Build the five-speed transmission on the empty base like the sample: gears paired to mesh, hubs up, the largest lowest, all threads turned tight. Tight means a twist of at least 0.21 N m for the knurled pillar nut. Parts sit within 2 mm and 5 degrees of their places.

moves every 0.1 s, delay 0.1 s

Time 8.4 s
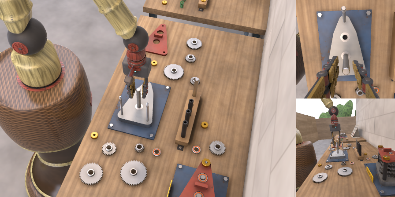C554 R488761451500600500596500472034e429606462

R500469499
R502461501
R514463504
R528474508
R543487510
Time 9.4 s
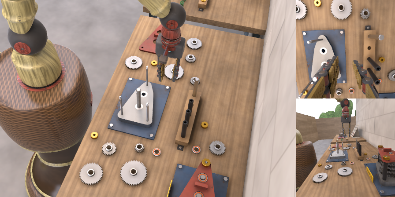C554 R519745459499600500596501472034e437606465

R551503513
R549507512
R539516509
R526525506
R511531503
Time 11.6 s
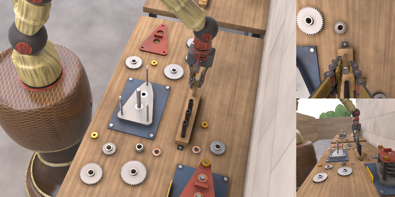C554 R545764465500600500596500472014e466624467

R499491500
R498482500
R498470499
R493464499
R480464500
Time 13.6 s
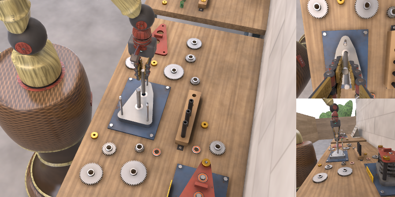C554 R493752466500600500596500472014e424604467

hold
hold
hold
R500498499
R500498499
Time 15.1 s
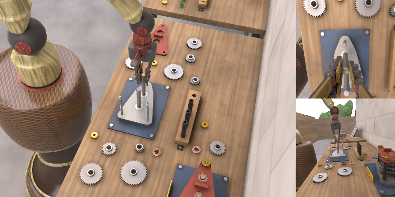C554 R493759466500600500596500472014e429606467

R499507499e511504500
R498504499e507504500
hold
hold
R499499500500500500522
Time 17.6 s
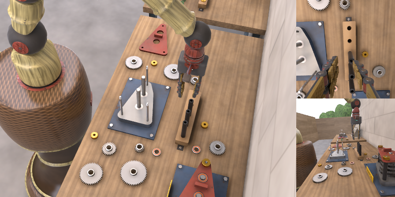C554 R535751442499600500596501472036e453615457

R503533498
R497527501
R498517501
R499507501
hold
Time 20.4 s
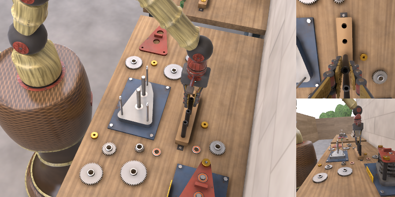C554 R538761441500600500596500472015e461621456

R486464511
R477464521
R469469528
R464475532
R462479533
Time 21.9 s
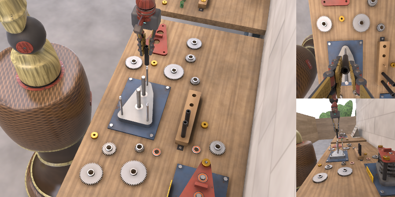C554 R496732478500600499596499472015e413599470

R499501499501500500500
hold
hold
R499499499
hold
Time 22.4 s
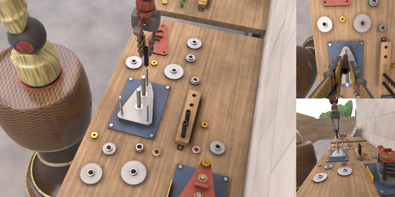C554 R496733478500600500596500472015e414599470

R500499498
R500499498
hold
hold
hold
R500501498
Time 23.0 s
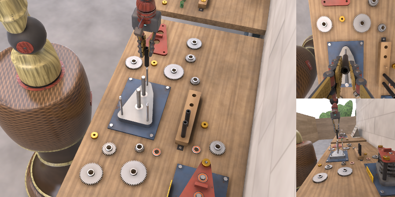C554 R497734478500600500596500472015e414599470

R500503498
R500504498
R499504499
R499506499
R498508499
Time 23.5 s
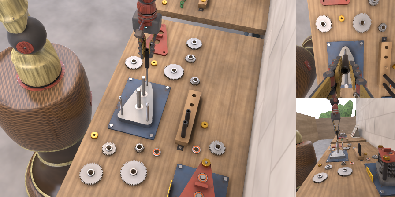C554 R497736478500600500596500472015e416600470

R498513498
R498518498
R499527499
R499533499
R499537499
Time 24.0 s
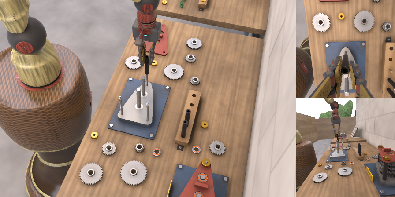C554 R497747478500600500596500472015e422602470

R499536499
R499530499
R498522499
R498514499
R499508499
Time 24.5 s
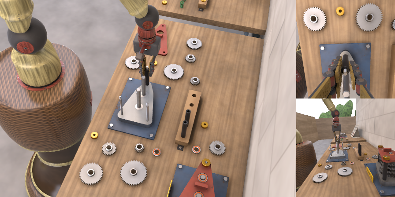C554 R497763478500600500596500472015e435608472

hold
hold
R499500498500500500520
R499499498
hold
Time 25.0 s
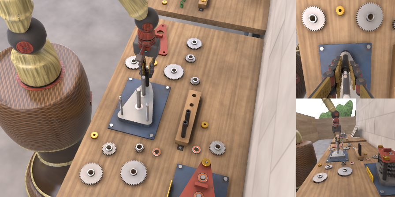C554 R497764478500600501596500472015e436609472

hold
hold
R499496500
R499489500
R499480499
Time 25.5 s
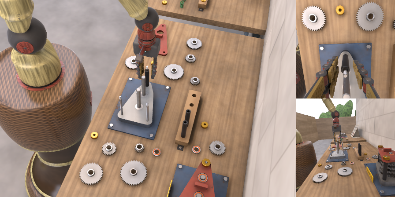C554 R497764478500600500596500472035e436609472

R499465499
R499455497
R504456491
R509466481
R518481467
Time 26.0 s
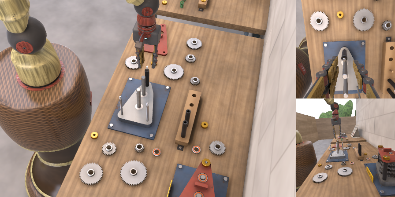C554 R498746476501600500596499472035e424603470

R524493455
R527501449
R527504449
R526505449
R526504449
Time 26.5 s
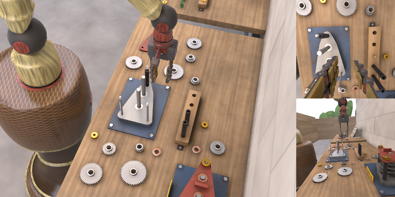C554 R511744453499600501596501472035e432605464

R526504449
R527505450
R527506450
R526508452
R521516461
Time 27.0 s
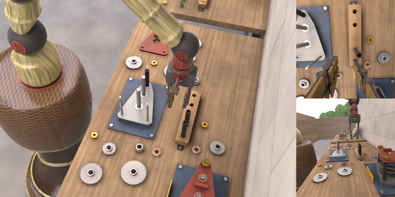C554 R525747427499600501596501472035e446611452

R514525472
R507532486
R502533496
R499527502
R498517502
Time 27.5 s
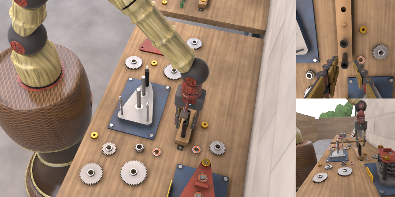C554 R531762417499600501596501472035e457621444

R499506501
hold
hold
R499499501
hold
hold
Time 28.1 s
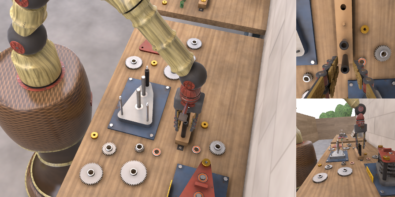C554 R531765417500600501596500472035e459623444

R498498502
hold
R498498502
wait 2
R499499501500500500464
hold
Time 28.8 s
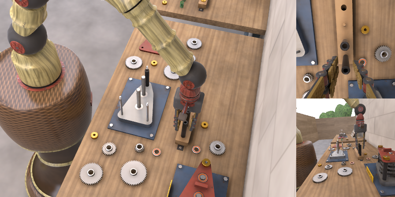C554 R531765417500600501596500472035e459623444

hold
hold
R499498501
hold
hold
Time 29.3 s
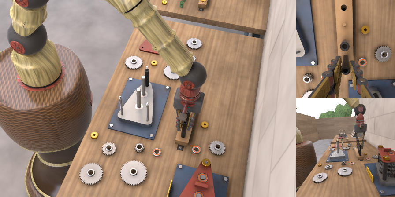C554 R531765417500600501596500472016e459623444

hold
hold
hold
hold
hold
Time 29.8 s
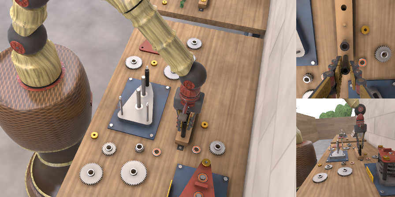C554 R531765417500600501596500472015e459623444

hold
R499497501
hold
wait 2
R498492501
R498484501
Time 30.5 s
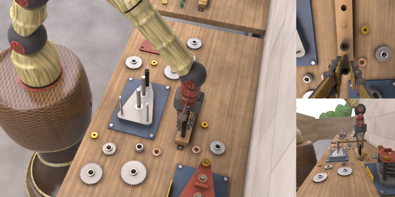C554 R531765417500600501596500472015e459623444

R498473501
R496466502
R490458505
R482454508
R472456512
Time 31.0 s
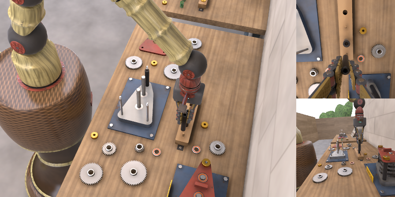C554 R529752418500600500596500472015e452616447

R464462515
R458470517
R455477519
R452484520
R451487521
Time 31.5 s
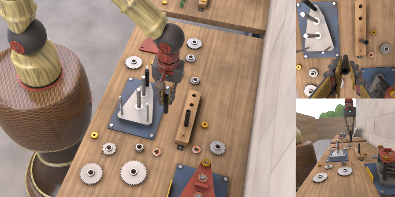C554 R511734425501600500596499472015e430604455

R450490521
R450492521
R450494520
R453495519
R460499516
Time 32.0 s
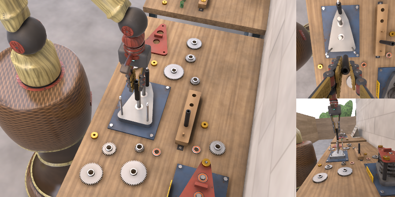C554 R486730436501600500596499472015e406598464

R469504513500500501500
R482509507
R492510503
R498506500
R499501499
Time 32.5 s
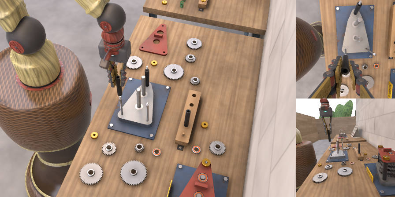C554 R472732441500600500596500472015e395598468

hold
hold
hold
hold
R500499499
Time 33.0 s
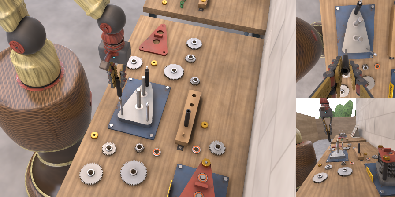C554 R472733441500600500596500472015e395598468

R500500498
hold
hold
hold
R498500500
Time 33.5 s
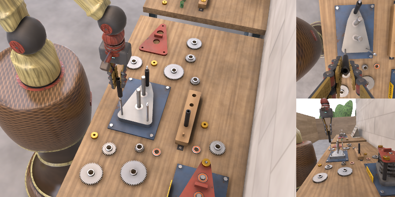C554 R472733441500600500596500472015e396598467

R498502500
R499504500
R499505500
R499506499
R499508499
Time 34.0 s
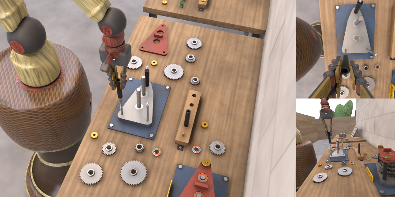C554 R472736441500600500596500472015e397598467

R498513500
R498519500
R498528500
R499534499
R499536499
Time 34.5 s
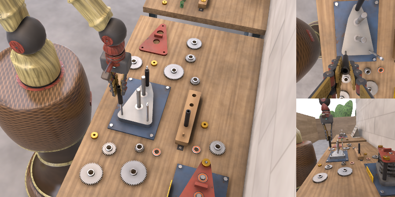C554 R472747441500600500596500472015e404600465

R499535499
R498530500
R498524500
R498515500
R499508500
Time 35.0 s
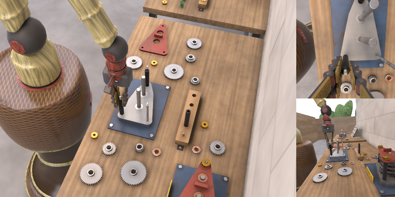C554 R472763441500600500596500472015e418605460

R499502500
hold
hold
R499498500500500500520
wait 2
R499498499
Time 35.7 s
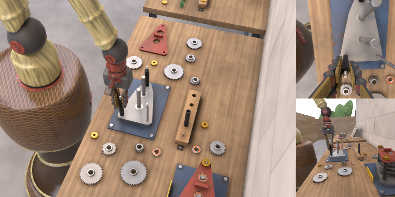C554 R472764441500600500596500472015e421606459

hold
R499497500
R499491500
R499481500
R499467500
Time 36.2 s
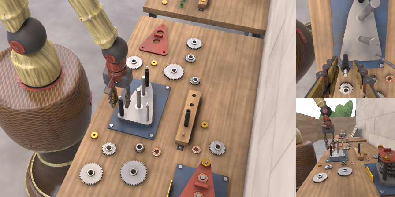C554 R472762441500600500596500472035e419605459

R500458500
R506458499
R514464497
R531478494
R544491491
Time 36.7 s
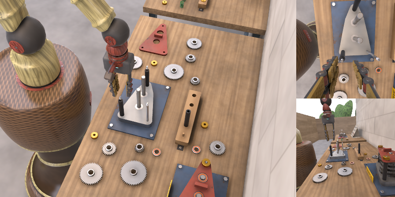C554 R476743440501600500596499472035e406600464

R552500489
R553503489
R551504489
R550504490
R551504490
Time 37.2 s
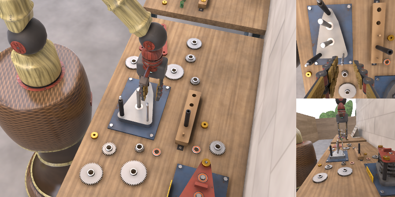C554 R503745435499600500596501472035e427604458

R551505490
R551506490
R548509491
R538517493
R525526495
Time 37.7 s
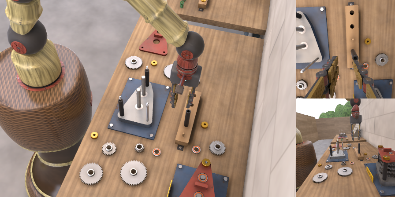C554 R530749430499600500596501472035e449613453

R510532498
R502531500
R498523500
R498514500
R498506500
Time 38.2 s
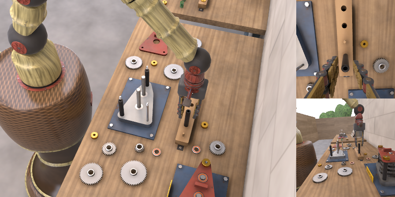C554 R534764429499600500596501472035e460622450

hold
R499498501
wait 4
R499498501
hold
hold
hold
R498499501500500500464
hold
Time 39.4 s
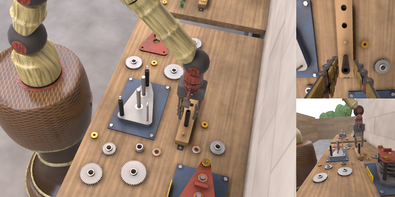C554 R534765429500600500596500472035e460623450

hold
R499499500
hold
hold
hold
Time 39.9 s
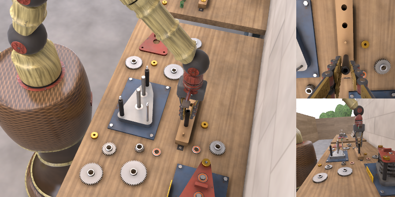C554 R534765429500600500596500472017e460623450

hold
hold
R499491501
R498482501
R496470501
